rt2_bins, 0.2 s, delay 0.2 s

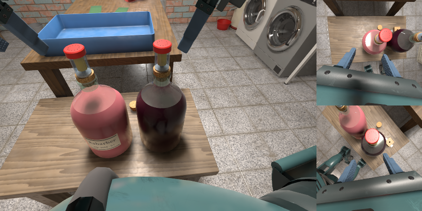R 373 -182 1035, 23 27 -94, 75 -67 -1, 72. L 429 123 1037, 37 -20 -91, -46 -89 0, 71. Base. Camera 104 -25 1166, 64 -21 -74, -32 -95 0

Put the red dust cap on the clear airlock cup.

0 128 128 128 128 128 128 87 120 142 127 129 127 125 89 128 128 128
